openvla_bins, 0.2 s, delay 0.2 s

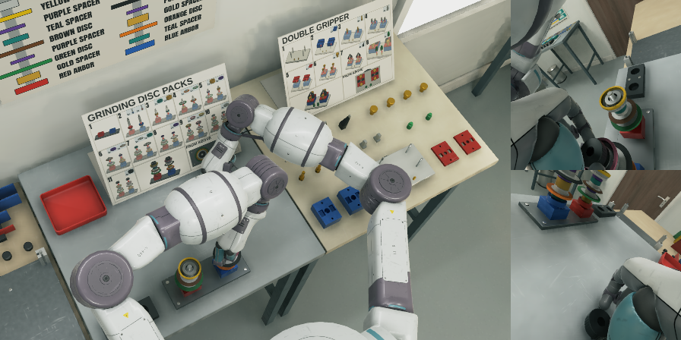R -117 29 1887, -12 48 87, -64 64 -44, 28, tips 24 24 133, 24 92 135, 8 54 92. L -66 204 1629, -10 48 87, 42 -77 47, 17, tips 24 -32 133, 26 -82 135, 9 -56 79. Base. Camera 1676, 11 -48 -87

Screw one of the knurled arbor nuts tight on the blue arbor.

128 128 128 128 128 128 60 128 128 128 128 128 128 128 128 128 128 128 128 128 129 129 4 128 128 128 128 128 128 128 128 128 128 128 128
